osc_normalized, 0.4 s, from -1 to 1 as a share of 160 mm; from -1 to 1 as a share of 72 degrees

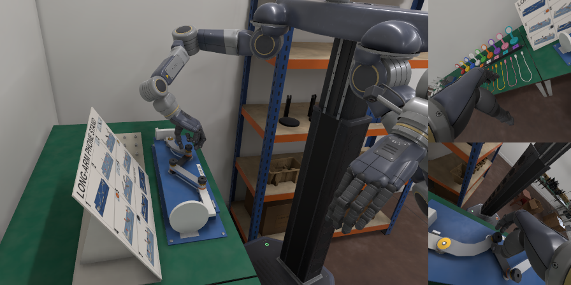R 362 -214 99, 0 0 -100, -93 36 0, 34, tips 15 22 124, 24 71 126, 6 71 125, -10 41 64, -21 39 58. L 338 398 279, 0 0 -100, -100 0 0, 96, tips 15 12 123, 21 -106 124, 4 -106 125, -13 -107 122, -28 -104 102. Base. Camera 781 629 613, -47 -75 -47, -87 50 6

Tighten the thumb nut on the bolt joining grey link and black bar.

[0.002, 0.000, 0.002, 0.005, 0.004, 0.656, 0.48, 0.004, 0.029, 0.000, -0.006, -0.038, 0.000, 0.000, -0.032, 0.000, 0.000, 0.000, 0.007, -0.002, 0.001, 0.007, -0.001, 0.002, -0.001, 0.000, 0.000, 0.000, -1.00, 0.000, 0.000, 0.000, 0.000, 0.000, 0.000, 0.000, 0.000, 0.000, 0.000, 0.000, 0.000, 0.000, 0.000, 0.000, 0.000, 0.000, 0.000]
